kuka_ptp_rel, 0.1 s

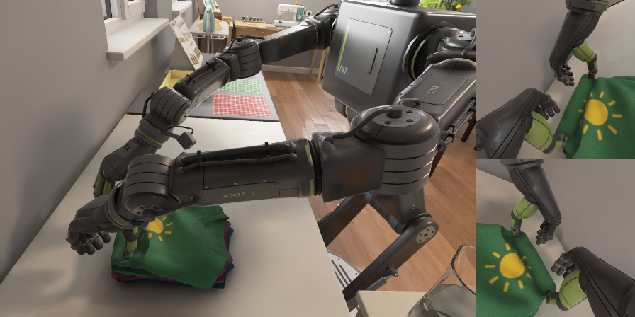R joints 75 -9 -87 39 53 -46 37, 655 113 77, 7 2 -100, 92 39 7, 38, tips 14 17 124, 21 70 125, 4 70 125, -13 70 121, -27 72 109. L joints 78 33 -92 50 113 -41 -39, 671 225 78, 5 -5 -100, -74 66 -7, 38, tips 16 -17 124, 21 -70 125, 4 -70 125, -13 -70 122, -27 -73 109. Torso joints 468. Base. Camera 586 629 495, -26 -81 -52, -96 26 7

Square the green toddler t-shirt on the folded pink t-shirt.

R: PTP_REL {A1 0.46, A2 0.27, A3 0.31, A4 0.61, A5 0.13, A6 -0.63, A7 -0.01}
R: GRIP(32.9)
R: SET_thumb({thumb_x 0.4, thumb_y 1.9, thumb_z -0.1})
L: PTP_REL {A1 0.58, A2 0.22, A3 0.00, A4 0.45, A5 -0.30, A6 -0.43, A7 0.61}
L: GRIP(31.9)
